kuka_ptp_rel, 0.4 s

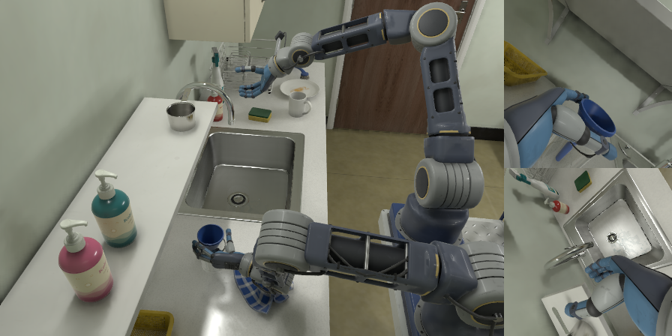R joints 85 40 66 99 132 -20 -11, 738 -474 420, 99 3 -11, -9 -28 -96, 61, tips 12 3 104, 18 77 105, 3 76 105, -11 77 102. L joints 1 77 24 107 -11 -88 67, 765 -95 125, 58 -81 0, -81 -58 0, 81, tips 13 11 103, 20 -89 104, 5 -89 105, -8 -34 56. Torso joints 734. Camera 560 580 966, 10 -76 -64, -99 -13 0

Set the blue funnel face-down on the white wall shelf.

R: GRIP(61.5)
L: GRIP(75.6)
L: SET_thumb({thumb_x 0.0, thumb_y -4.7, thumb_z 0.9})
L: SET_index({index_x 0.4, index_y 8.1, index_z 1.0})
L: SET_middle({middle_x 0.0, middle_y 5.0, middle_z 0.0})
